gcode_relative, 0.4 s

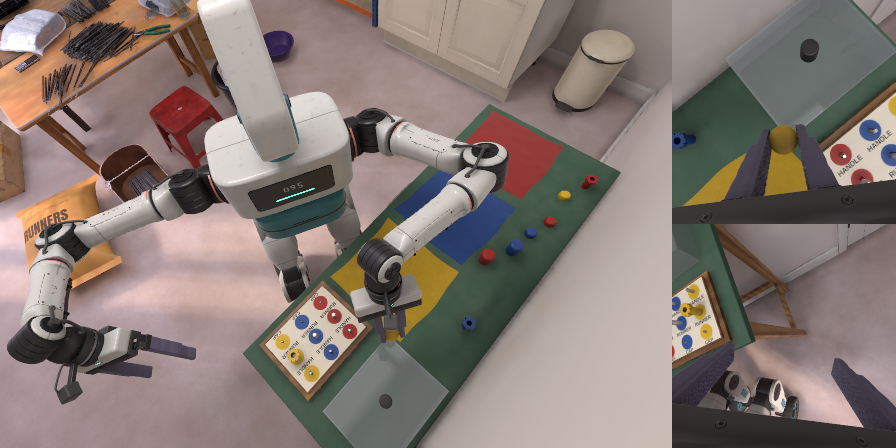R 410 -396 910, 19 35 -92, -6 -93 -37, 128. L 518 101 897, 33 -1 -94, -7 -100 -1, 33. Base. Camera 624 16 1702, -45 6 -89, 32 94 -10

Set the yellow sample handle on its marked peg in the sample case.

T2 G91 G1 X4.4 Y-88.7 Z0.0 A-0.1 B0.0 C-4.7 S26.6
